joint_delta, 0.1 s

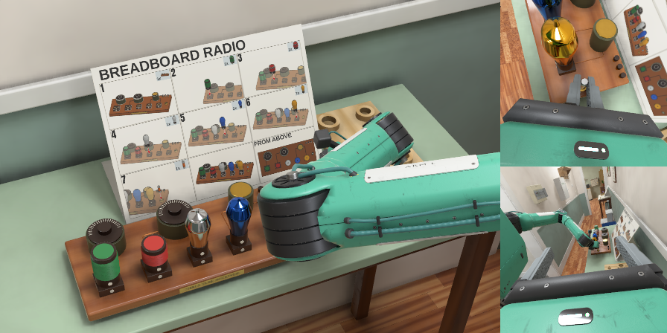R joints 27 37 8 119 -60 79 -29, 480 -225 461, 9 99 -7, 99 -10 -9, 110. L joints 68 49 -100 112 -150 94 124, 558 329 77, 41 51 -75, 78 -63 -1, 11. Torso joints 726. Camera -190 1024 1082, 59 -45 -67, -60 -80 1

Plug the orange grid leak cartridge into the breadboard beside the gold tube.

L496498499496496496502489
